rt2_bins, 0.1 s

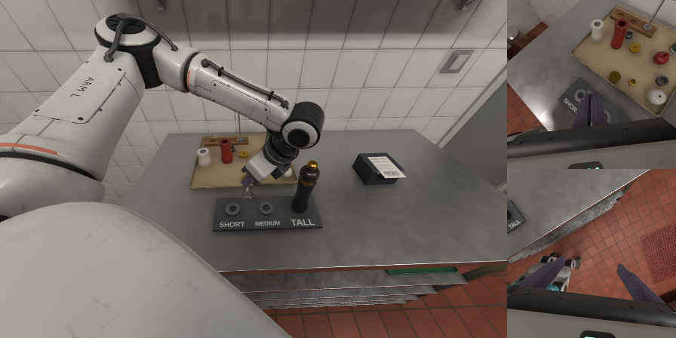R 396 -351 324, 0 0 -100, 0 -100 0, 128. L 403 261 137, 3 50 -87, 100 -6 0, 5. Base. Head 36 43. Camera 137 49 503, 59 43 -68, 59 -81 0

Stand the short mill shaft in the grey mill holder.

0 128 128 128 128 128 128 0 124 131 128 128 128 128 255 128 128 128 128 128
